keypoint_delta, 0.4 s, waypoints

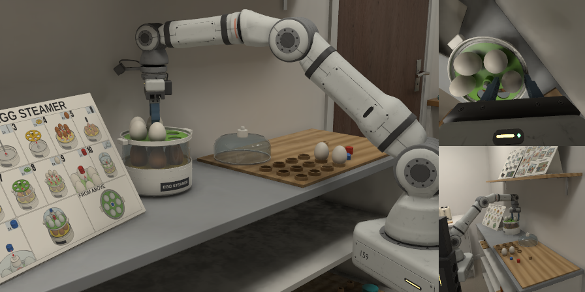R -167 319 1558, 0 100 0, -17 0 99, 54. Base. Camera 477, 0 24 97, 100 0 0

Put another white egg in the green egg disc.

R500487500500500500500500500 B500500500
